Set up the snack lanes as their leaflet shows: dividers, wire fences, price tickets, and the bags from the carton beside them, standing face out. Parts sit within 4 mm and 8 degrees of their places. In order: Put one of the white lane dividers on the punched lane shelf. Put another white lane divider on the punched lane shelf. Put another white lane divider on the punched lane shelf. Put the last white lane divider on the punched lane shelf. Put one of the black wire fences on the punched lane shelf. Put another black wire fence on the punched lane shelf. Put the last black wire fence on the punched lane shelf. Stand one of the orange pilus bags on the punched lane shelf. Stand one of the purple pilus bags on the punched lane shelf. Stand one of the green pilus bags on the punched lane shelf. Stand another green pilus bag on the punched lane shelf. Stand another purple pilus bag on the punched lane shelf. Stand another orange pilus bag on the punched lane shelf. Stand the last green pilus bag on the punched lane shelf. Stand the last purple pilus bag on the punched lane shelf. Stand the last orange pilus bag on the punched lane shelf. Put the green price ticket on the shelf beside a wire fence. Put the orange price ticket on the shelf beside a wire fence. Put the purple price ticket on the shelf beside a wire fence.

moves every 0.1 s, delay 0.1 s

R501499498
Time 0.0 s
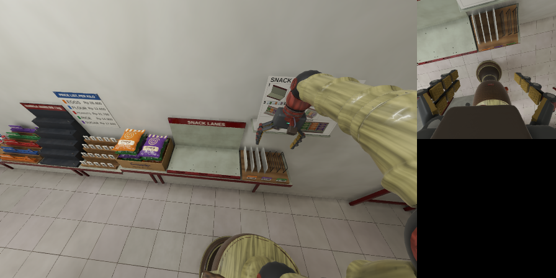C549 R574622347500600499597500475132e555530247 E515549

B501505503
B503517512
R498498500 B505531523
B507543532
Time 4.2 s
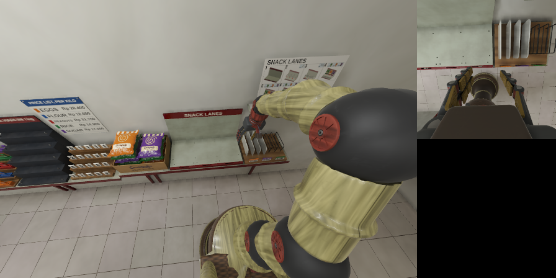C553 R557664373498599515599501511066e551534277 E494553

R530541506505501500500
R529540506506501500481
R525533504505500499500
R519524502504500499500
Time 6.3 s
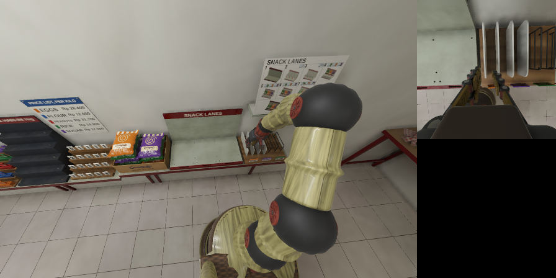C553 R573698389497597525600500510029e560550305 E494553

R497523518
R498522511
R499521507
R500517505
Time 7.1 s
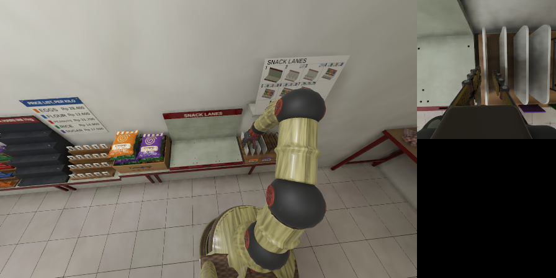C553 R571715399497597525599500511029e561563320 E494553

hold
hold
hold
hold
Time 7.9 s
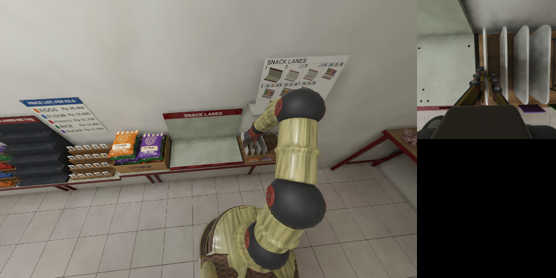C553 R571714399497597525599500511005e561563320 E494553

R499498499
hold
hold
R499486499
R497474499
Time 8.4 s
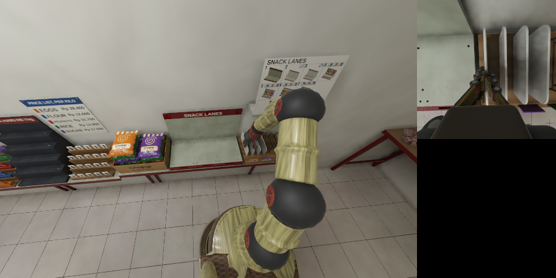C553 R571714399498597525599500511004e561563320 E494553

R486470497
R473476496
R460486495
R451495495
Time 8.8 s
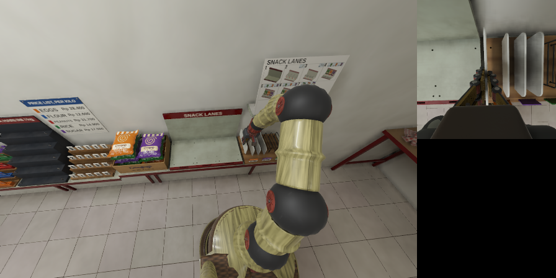C553 R565704398497597526599500510004e557556315 E494553

R447499495
R447498494
R447497493
R448497492
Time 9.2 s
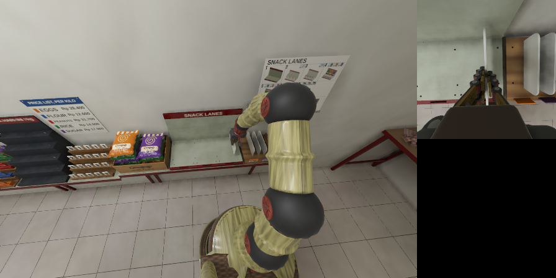C553 R546704396498597525599499510004e546554313 E494553

R448498493
R448499493
R448499493
R449499493500500502500
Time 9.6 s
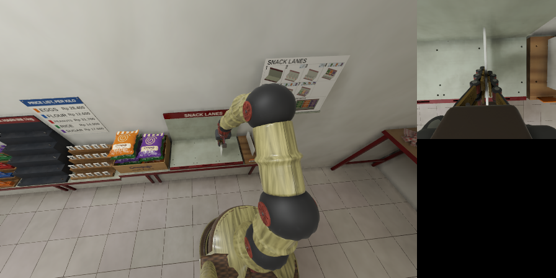C553 R521703394498597526599499510004e535554312 E494553

R449498494
R449498493
R448498493
R449499493
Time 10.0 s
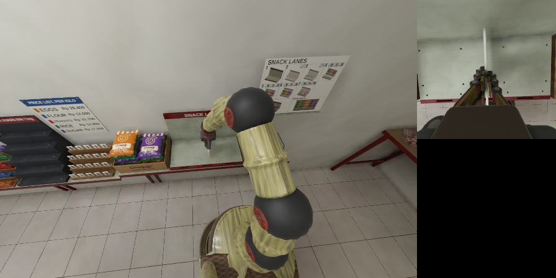C553 R498703391498597526599500510004e525556310 E494553

R449499493
R449498493
R449498494
R449498494
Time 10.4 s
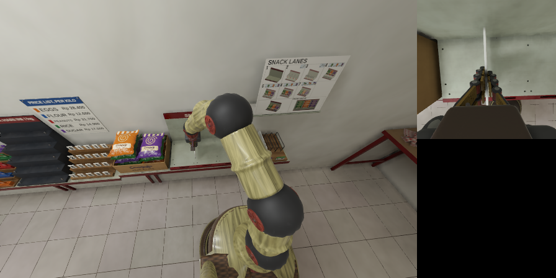C553 R478704389498597526600500510004e514559309 E494553

R449498493
R448497493500499501500
R449498493
R452499494
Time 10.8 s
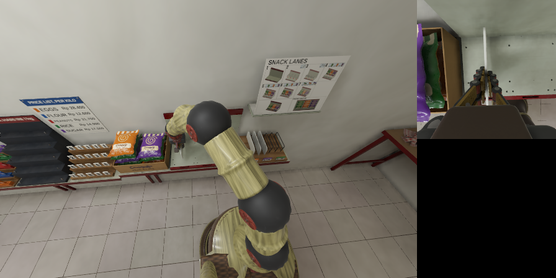C553 R452703386498597525599499510004e502564308 E494553

R464506495
R478511496
R492509497
hold
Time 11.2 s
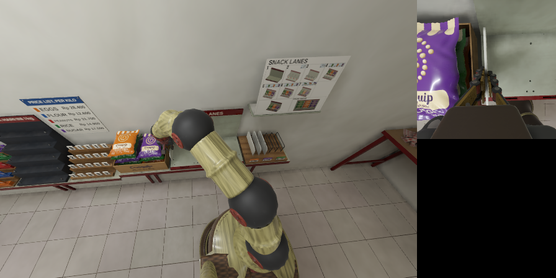C553 R436707384498597525599499511004e494570309 E494553

R502497499
hold
hold
hold
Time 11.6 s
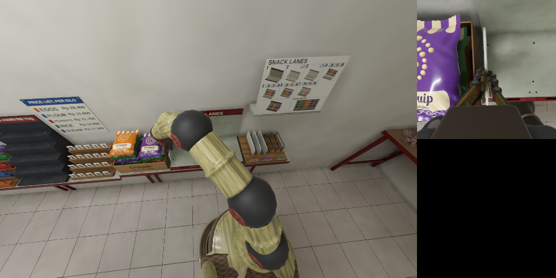C553 R435707384497597525599500511004e493571309 E494553

R502499500
R503499501
R504499503
R504500503500500501500
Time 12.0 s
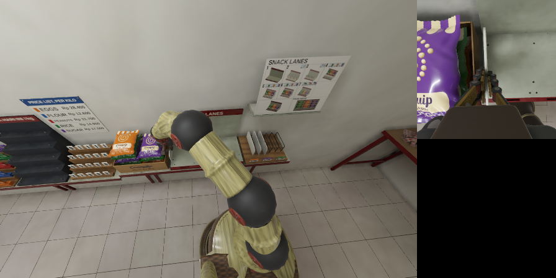C553 R436708385497597525599500511004e493571309 E494553

R503501503
R503501502
R502501501
R502502499
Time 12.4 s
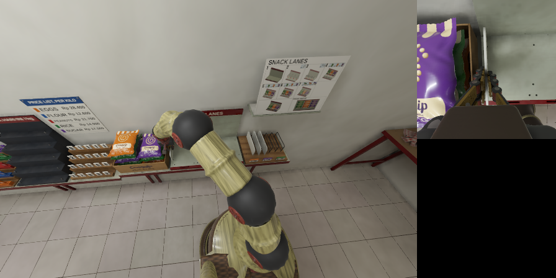C553 R437709386496597525599501511004e493572311 E494553

R502503499
R501503499
R501503499
R501502499
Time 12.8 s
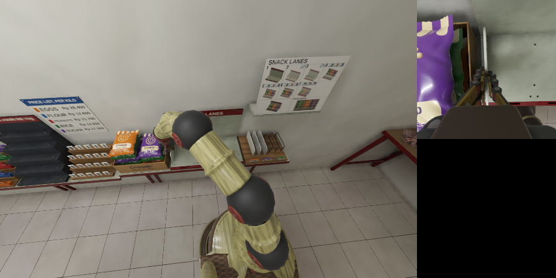C553 R437711386497597525599501511004e493573311 E494553

R501502499
R501502499
R501503499
R501503499
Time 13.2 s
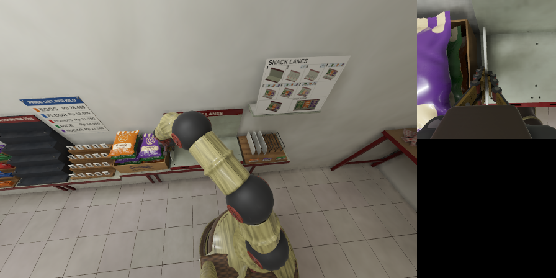C553 R437713386497597525599501511004e492574312 E494553

hold
hold
R501499499500501500523
hold
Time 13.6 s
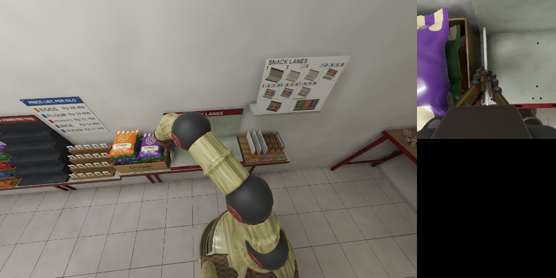C553 R437714386497597525599501511004e492575312 E494553

hold
hold
hold
hold
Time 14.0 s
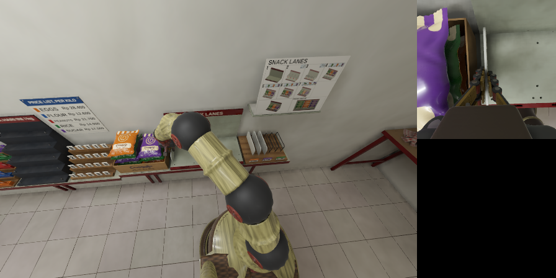C553 R437714386497597525600501510007e491575312 E494553

hold
R502497499
hold
hold
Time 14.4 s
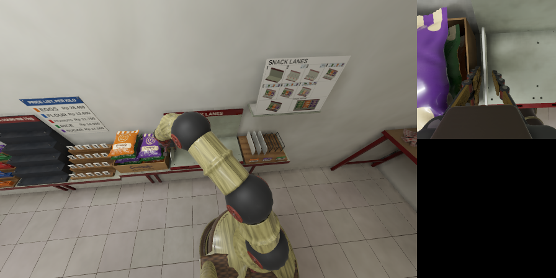C553 R437714386497597525600501510029e492575312 E494553

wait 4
R502497499
hold
hold
hold
R502484493
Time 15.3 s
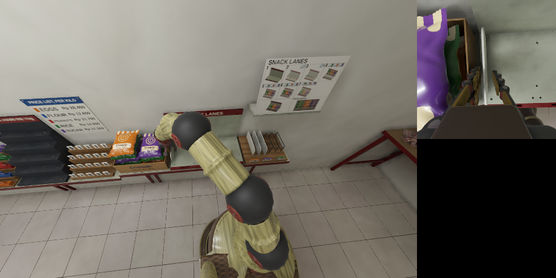C553 R437714386497597525600501510029e492575312 E494553

R503470488
R505460485
R512462485
R528475493
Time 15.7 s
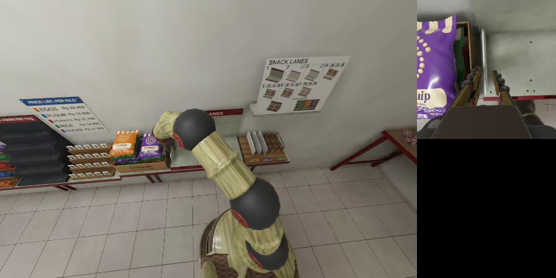C553 R438704382497597526600501510029e496567307 E494553

R545491501
R554500504
R555499504
R554498503
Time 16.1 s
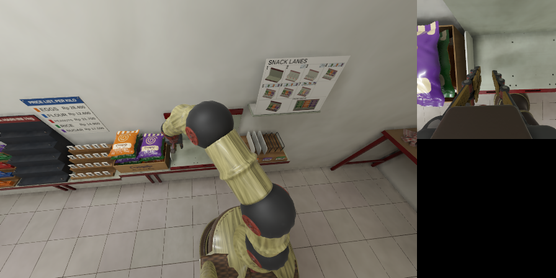C553 R454698382496597525600501510029e506559304 E494553

R553498503
R554499503500500499500
R554499504
R554499505
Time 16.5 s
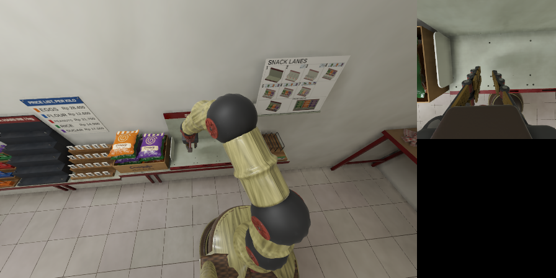C553 R477699384496597525599501510029e517555304 E494553

R554499504
R554499503
R554499503
R554499504
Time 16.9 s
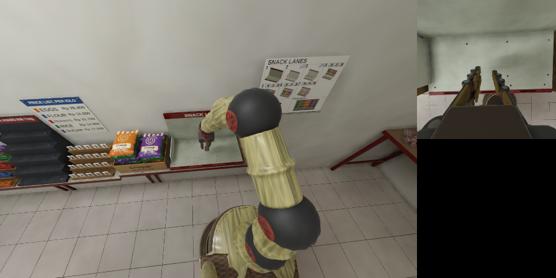C553 R500699386496597525599502510029e528552304 E494553

R554499503500500499500
R554498504
R555499504
R554499504
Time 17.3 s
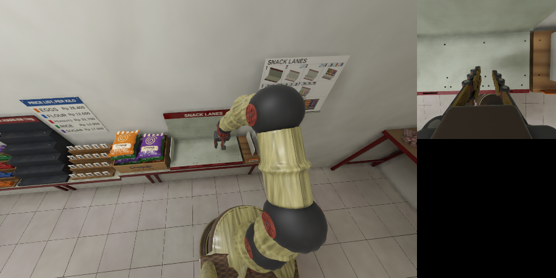C553 R523699388496597525599502511029e538550305 E494553

R554499503
R554499503
R554499503
R554499504500500498500
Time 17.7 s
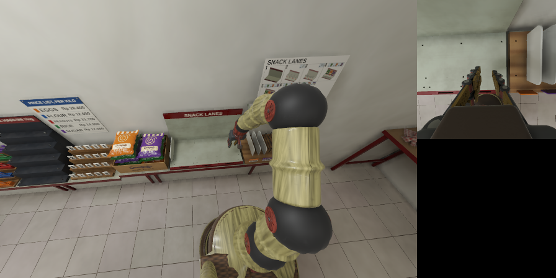C553 R546699390496597525599502511029e549551306 E494553

R554499504
R554499504
R552499503
R543499502
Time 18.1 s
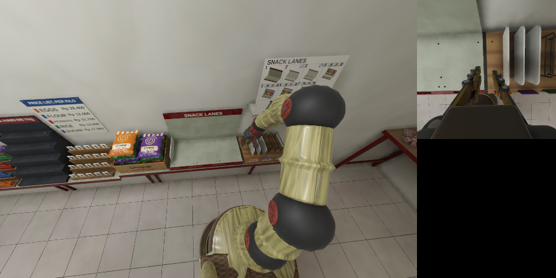C553 R569700392496597525599501511029e559553307 E494553

R533499501
R518499501
hold
hold
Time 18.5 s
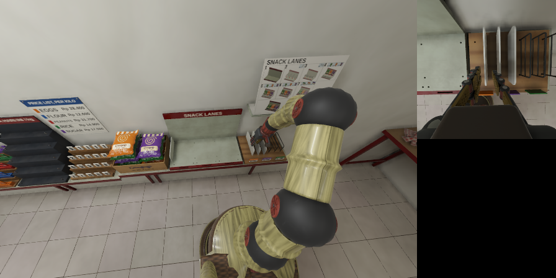C553 R583700393496597525599501511029e565555308 E494553

hold
hold
hold
R499498499
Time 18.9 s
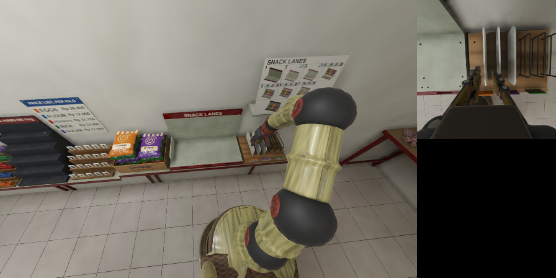C553 R583700393497597525599500511029e565555309 E494553

hold
hold
R499499499
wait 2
R499507505
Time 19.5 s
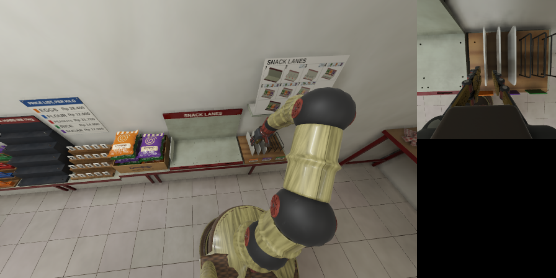C553 R583700393497597525599500511029e565555309 E494553

R498517511501500500500
R498523511
R499522508
R499519505
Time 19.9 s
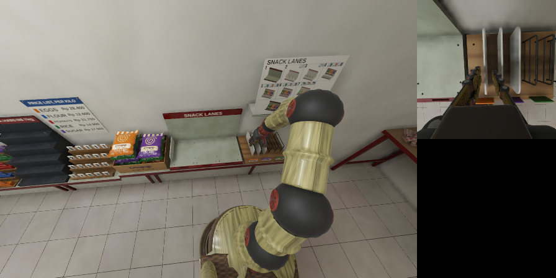C553 R583708397497597525599500511029e566559314 E494553

R499516504
R499509502
hold
hold
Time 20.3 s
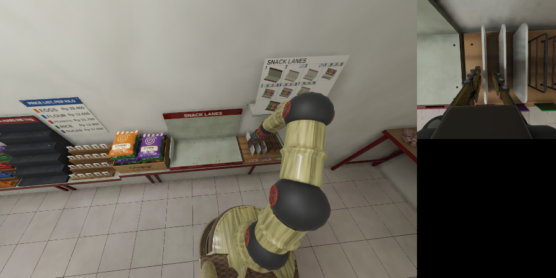C553 R583715399497597525599500511029e567565319 E494553

R499498498500500500471
hold
hold
hold
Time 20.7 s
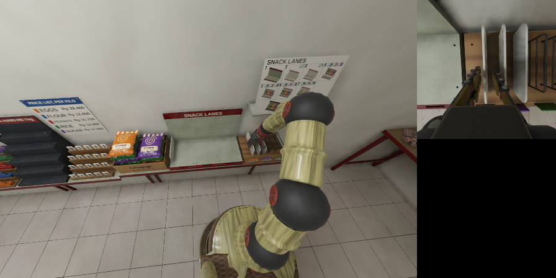C553 R582714399497597525599500511027e567565319 E494553

hold
hold
hold
hold
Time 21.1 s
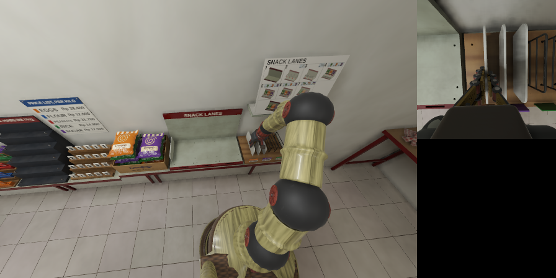C553 R582714399497597525599500511004e567565319 E494553

hold
hold
R500485499
R497473499
R485470497
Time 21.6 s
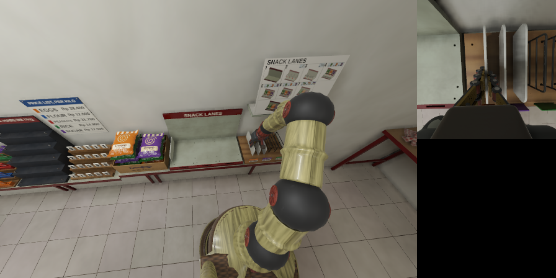C553 R582714399497597525599500511004e567563318 E494553

R470477495
R457487496
R448495496500500500500
R445498495
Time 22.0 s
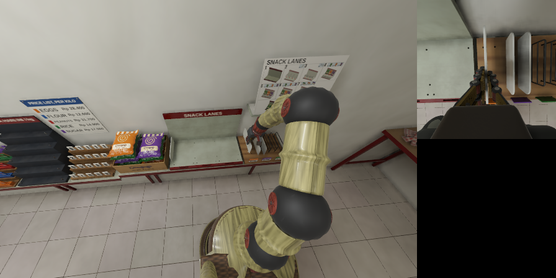C553 R571703398497597525599500511004e560557313 E494553

R445498494
R446498494
R446497494
R446498494
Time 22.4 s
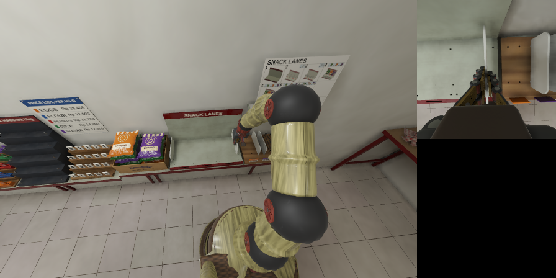C553 R548703396498597526599499510004e549555312 E494553

R446498494
R446499494
R446498494
R447498494
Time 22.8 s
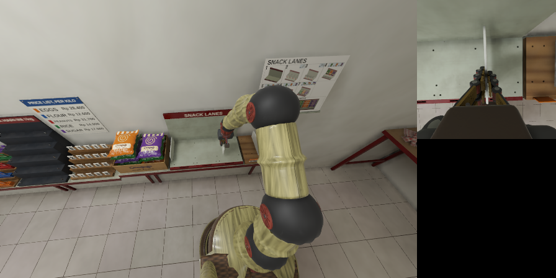C553 R524703394499597526599499510004e537555311 E494553

R447498494
R447498494
R447498494
R447498495
